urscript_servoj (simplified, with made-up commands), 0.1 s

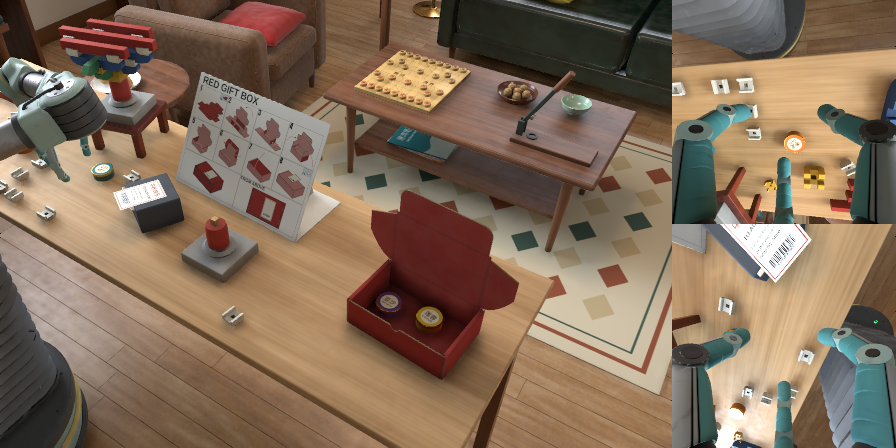R joints 113 43 -108 128 -116 95 72, 418 -185 908, 15 -4 -99, -94 29 -16, 86, tips 0 -51 146, 44 26 146, -44 25 146. L joints 108 47 -105 116 -101 96 150, 418 195 906, -10 -11 -99, -40 91 -6, 85, tips 0 51 146, 44 -25 147, -44 -25 146. Torso joints 265. Base. Camera -296 -1368 1806, 64 38 -67, 52 -86 0
right: servoj([1.9666, 0.7448, -1.8824, 2.2414, -2.0331, 1.6642, 1.2624])
right: rq_move(101)
right: set_thumb([0.000, -0.051, 0.146])
right: set_index([0.044, 0.026, 0.146])
right: set_middle([-0.044, 0.025, 0.146])
left: servoj([1.8888, 0.8149, -1.8282, 2.0177, -1.7546, 1.6729, 2.6199])
left: rq_move(102)
left: set_thumb([0.000, 0.051, 0.146])
left: set_index([0.044, -0.025, 0.147])
left: set_middle([-0.044, -0.025, 0.146])
set_torso([0.265])
set_base([0.000, 0.000, 0.0000])

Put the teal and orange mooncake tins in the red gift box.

right: servoj([1.9666, 0.7488, -1.8826, 2.2434, -2.0338, 1.6631, 1.2615])
right: rq_move(100)
left: servoj([1.8892, 0.8126, -1.8276, 2.0188, -1.7549, 1.6732, 2.6231])
left: rq_move(101)
left: set_index([0.044, -0.026, 0.147])
left: set_middle([-0.044, -0.026, 0.146])
set_base([-0.002, 0.022, 0.0021])
